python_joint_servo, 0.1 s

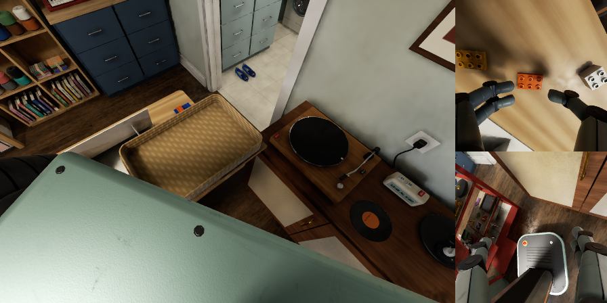R joints -42 2 81 69 -22 36, 170 -175 765, 48 34 -81, 0 -92 -39, 126, tips 0 -75 146, 12 74 147, -12 74 147. L joints -54 56 105 42 -46 34, 151 460 877, 0 0 -100, -96 -27 0, 47, tips 0 33 130, 12 -32 130, -12 -31 130. Torso joints 926. Base. Camera 110 26 1669, 44 17 -88, 37 -93 0
right.servo_j([-0.728, 0.042, 1.420, 1.208, -0.383, 0.634])
right.gripper.move(0.126)
right.move_thumb(0.000, -0.075, 0.146)
right.move_index(0.012, 0.074, 0.147)
right.move_middle(-0.012, 0.074, 0.147)
left.servo_j([-0.947, 0.983, 1.840, 0.740, -0.799, 0.594])
left.gripper.move(0.047)
left.move_thumb(0.000, 0.033, 0.130)
left.move_index(0.012, -0.032, 0.130)
left.move_middle(-0.012, -0.031, 0.130)
torso.move(0.926)
base.move(0.000, 0.000, 0.000)

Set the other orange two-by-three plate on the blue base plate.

left.servo_j([-0.875, 0.888, 1.775, 0.731, -0.835, 0.466])
